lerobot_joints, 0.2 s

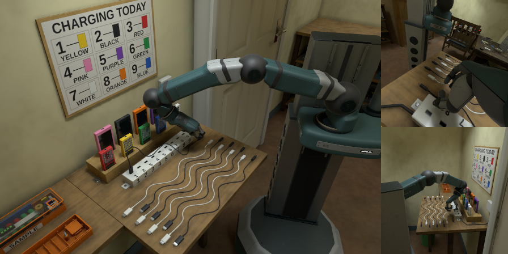R joints 79 66 49 107 -143, 127 -515 56, -39 11 -91, 30 95 -2, 11, tips 17 28 106, 18 65 108, 6 43 74. Torso joints 594. Base. Camera 1011 -327 749, -79 -18 -59, -22 98 0
{"j1.pos": 79.1, "j2.pos": 66.1, "j3.pos": 49.5, "j4.pos": 106.7, "j5.pos": -143.1, "grip.pos": 12, "thumb_x.pos": 17.4, "thumb_y.pos": 28.3, "thumb_z.pos": 106.4, "index_x.pos": 17.6, "index_y.pos": 65.4, "index_z.pos": 108.0, "middle_x.pos": 6.4, "middle_y.pos": 43.3, "middle_z.pos": 74.0, "t1.pos": 594.4, "forward.pos": 0.0, "left.pos": 0.0, "turn_left.pos": 0.0}

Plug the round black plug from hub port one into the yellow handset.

{"j1.pos": 82.5, "j2.pos": 64.4, "j3.pos": 56.0, "j4.pos": 101.9, "j5.pos": -145.2, "grip.pos": 12, "thumb_x.pos": 17.4, "thumb_y.pos": 27.8, "thumb_z.pos": 106.2, "index_x.pos": 17.6, "index_y.pos": 66.0, "index_z.pos": 107.2, "middle_x.pos": 6.4, "middle_y.pos": 43.4, "middle_z.pos": 74.7, "t1.pos": 594.4, "forward.pos": 0.1, "left.pos": 0.0, "turn_left.pos": 0.0}
